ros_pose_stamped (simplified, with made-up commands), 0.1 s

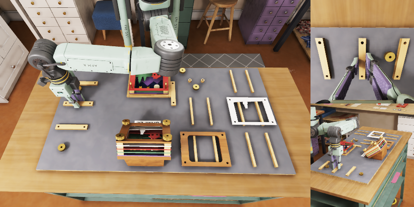R 540 -391 893, 0 0 -100, -97 24 0, 17. Base. Camera 997 -160 1508, -52 10 -85, 22 98 -2
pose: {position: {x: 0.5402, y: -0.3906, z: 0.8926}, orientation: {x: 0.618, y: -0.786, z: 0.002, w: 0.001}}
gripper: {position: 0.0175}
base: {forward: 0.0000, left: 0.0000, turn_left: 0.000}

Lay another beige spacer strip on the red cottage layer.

pose: {position: {x: 0.5398, y: -0.3895, z: 0.8957}, orientation: {x: 0.616, y: -0.788, z: 0.002, w: 0.001}}
gripper: {position: 0.0114}
base: {forward: -0.0001, left: 0.0000, turn_left: 0.000}
